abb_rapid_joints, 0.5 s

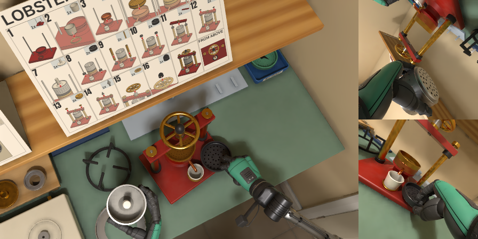R joints -4 40 -3 132 14 -54 30, 494 -246 48, 40 3 -92, 91 5 40, 0, tips 14 40 124, 24 54 126, 6 56 125, -10 40 60, -21 40 55. L joints 100 45 -120 128 -38 -71 21, 537 64 214, 94 26 23, -27 96 0, 96, tips 15 9 124, 21 -104 125, 3 -102 126, -12 -102 122, -28 -105 101. Torso joints 230. Base. Camera 384 9 1191, 27 -18 -95, -54 -84 1
T_ROB_R: MoveAbsJ [-3.9,39.8,-2.7,131.7,13.5,-53.7,29.9], vmax, fine, tool0;
T_ROB_R: g_MoveTo 0.0;
T_ROB_R: Set_thumb [14.4,39.9,124.1];
T_ROB_R: Set_index [23.9,53.7,125.5];
T_ROB_R: Set_middle [6.4,55.7,125.3];
T_ROB_R: Set_ring [-10.0,40.1,60.2];
T_ROB_R: Set_little [-20.8,40.4,54.5];
T_ROB_L: MoveAbsJ [100.2,45.1,-119.8,128.3,-37.9,-70.9,20.6], vmax, fine, tool0;
T_ROB_L: g_MoveTo 96.0;
T_ROB_L: Set_thumb [14.7,8.5,124.0];
T_ROB_L: Set_index [20.6,-103.7,124.7];
T_ROB_L: Set_middle [3.5,-101.7,125.8];
T_ROB_L: Set_ring [-12.4,-101.8,122.5];
T_ROB_L: Set_little [-28.1,-104.8,101.3];
Set_torso [229.9];
Set_base [0.0,0.0,0.0];

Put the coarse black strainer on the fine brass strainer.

T_ROB_R: MoveAbsJ [-3.4,40.4,-2.0,132.7,14.5,-55.1,29.9], vmax, fine, tool0;
T_ROB_R: g_MoveTo 0.5;
T_ROB_R: Set_thumb [18.1,59.9,116.1];
T_ROB_R: Set_index [21.8,43.5,121.6];
T_ROB_R: Set_middle [5.5,45.4,120.2];
T_ROB_R: Set_ring [-10.0,41.2,57.5];
T_ROB_R: Set_little [-21.2,40.9,51.9];
T_ROB_L: MoveAbsJ [100.3,45.1,-119.8,128.4,-37.9,-70.9,20.5], vmax, fine, tool0;
T_ROB_L: g_MoveTo 80.9;
T_ROB_L: Set_thumb [11.0,-31.6,126.0];
T_ROB_L: Set_index [20.0,-84.9,128.6];
T_ROB_L: Set_middle [3.4,-83.8,125.8];
T_ROB_L: Set_ring [-11.8,-93.5,124.3];
T_ROB_L: Set_little [-28.0,-104.9,101.3];
